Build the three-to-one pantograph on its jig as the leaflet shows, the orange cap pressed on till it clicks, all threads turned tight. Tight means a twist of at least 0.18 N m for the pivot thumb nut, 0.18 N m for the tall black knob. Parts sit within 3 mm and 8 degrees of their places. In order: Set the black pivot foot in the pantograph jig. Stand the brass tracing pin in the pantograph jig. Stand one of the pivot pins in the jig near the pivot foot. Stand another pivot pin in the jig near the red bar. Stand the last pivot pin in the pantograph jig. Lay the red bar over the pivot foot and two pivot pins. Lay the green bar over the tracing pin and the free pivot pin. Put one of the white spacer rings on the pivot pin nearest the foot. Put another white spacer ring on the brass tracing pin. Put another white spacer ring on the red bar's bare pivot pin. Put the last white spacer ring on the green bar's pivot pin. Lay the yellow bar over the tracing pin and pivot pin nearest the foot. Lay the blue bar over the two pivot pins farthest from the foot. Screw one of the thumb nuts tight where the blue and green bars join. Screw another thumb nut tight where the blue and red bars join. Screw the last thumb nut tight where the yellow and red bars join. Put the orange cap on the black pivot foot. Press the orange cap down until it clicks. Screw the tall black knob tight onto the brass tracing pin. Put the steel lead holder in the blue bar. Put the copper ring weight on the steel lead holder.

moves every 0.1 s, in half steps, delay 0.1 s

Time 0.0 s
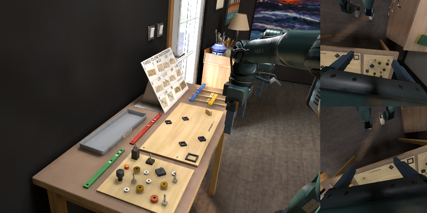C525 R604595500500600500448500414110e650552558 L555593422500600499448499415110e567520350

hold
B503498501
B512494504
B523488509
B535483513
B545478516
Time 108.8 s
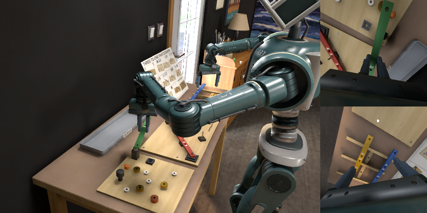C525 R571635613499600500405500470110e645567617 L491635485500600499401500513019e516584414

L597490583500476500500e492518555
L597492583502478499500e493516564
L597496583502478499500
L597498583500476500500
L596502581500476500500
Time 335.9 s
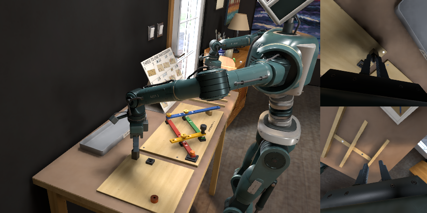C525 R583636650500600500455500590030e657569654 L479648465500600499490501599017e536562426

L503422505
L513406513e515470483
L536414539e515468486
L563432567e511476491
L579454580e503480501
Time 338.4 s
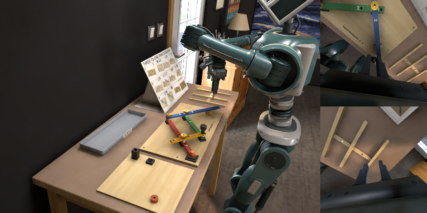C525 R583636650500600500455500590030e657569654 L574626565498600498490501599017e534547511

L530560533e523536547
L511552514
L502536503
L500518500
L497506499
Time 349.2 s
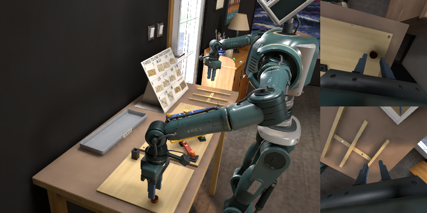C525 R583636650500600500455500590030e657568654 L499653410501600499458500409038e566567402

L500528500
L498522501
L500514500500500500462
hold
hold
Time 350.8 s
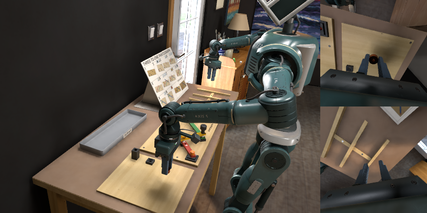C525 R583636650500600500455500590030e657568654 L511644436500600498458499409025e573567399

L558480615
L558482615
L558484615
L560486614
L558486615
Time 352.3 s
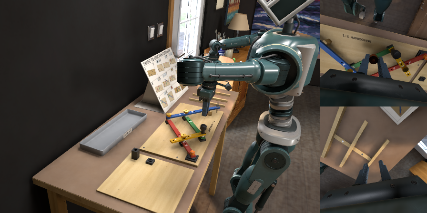C525 R583636650500600500455500590030e657569654 L557634525499600498458498409025e521563462

L558498615e497510646
L560502614e512512639
L558502615e524508632
L557506613502500499500
L555508607
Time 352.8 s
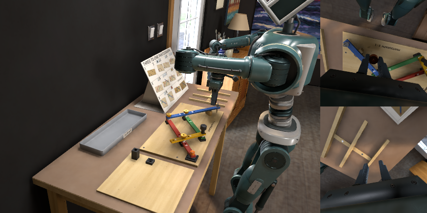C525 R583637650500600500455500590030e657569654 L572635556499600498458498409025e526566499

L547512591
L537516571
L520522544
L507524519
L500518504
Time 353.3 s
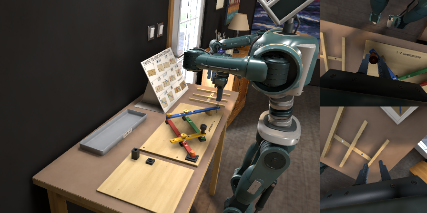C525 R583636650500600500455500590030e657569654 L581640571499600499458498409025e534571515

hold
hold
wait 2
L500502500
L498506501
L498508501
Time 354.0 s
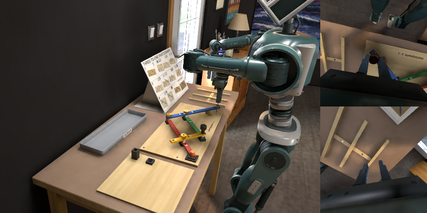C525 R583636650500600500455500590030e657569654 L580641571499600499458499409025e534571515

L498510501
L500510500
L500510500
L500510500
L500510500
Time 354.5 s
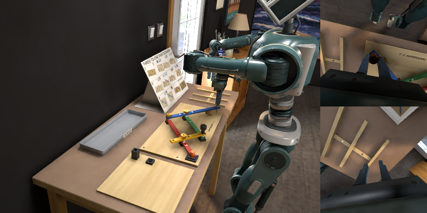C525 R583636650500600500455500590030e657569654 L580644572499600499458499409025e534573515

L500510500
L500510500
L500508500
hold
L500500500
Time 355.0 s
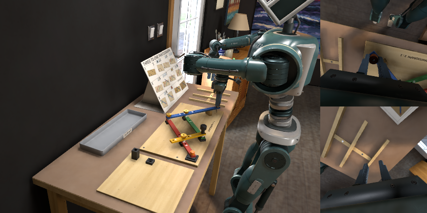C525 R583636650500600500455500590030e657569654 L580646572499600499458499409025e534574515

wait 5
L500500500500500500511
hold
hold
hold
L500494500
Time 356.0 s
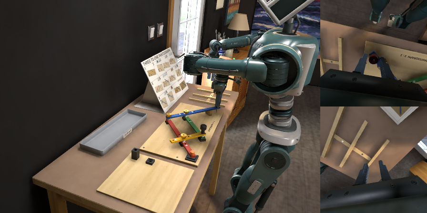C525 R583636650500600500455500590030e657569654 L580646572499600499458499409036e534574515

L500474500
L498448497
L491420489
L481404477500500500534
L467404455
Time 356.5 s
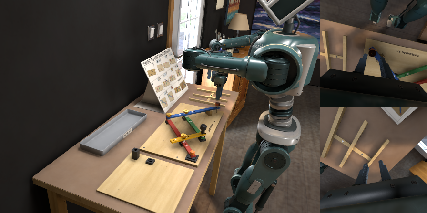C525 R583636650500600500455500590030e657569654 L578630569499600499458499409039e531566511

L457416439
L455438439e469464428
L459462446e477470434
L470484460e484484449
L481496474e491502470
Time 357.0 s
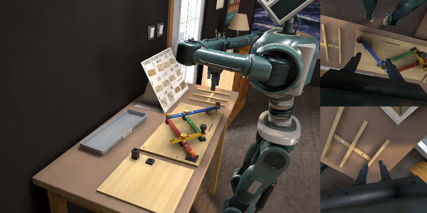C525 R583637650500600500455500590030e657569654 L568616555499600499458499409070e524558494

L491498489e494504487
Le499502498
hold
hold
hold
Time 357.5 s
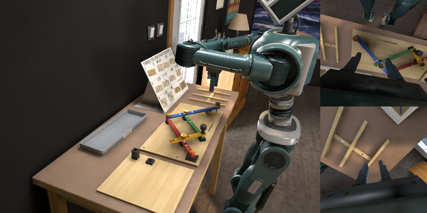C525 R583636650500600500455500590030e657568654 L567616554499600499458499409070e524558493

hold
hold
hold
hold
hold
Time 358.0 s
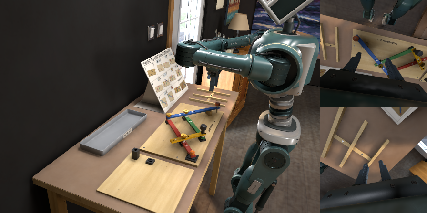C525 R583636650500600500455500590030e657568654 L567616554499600499458499409070e524558493

hold
hold
hold
hold
hold
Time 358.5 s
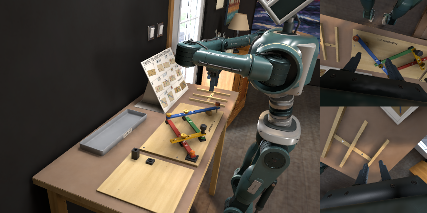C525 R583636650500600500455500590030e657568654 L567616554499600499458499409070e524558493

done
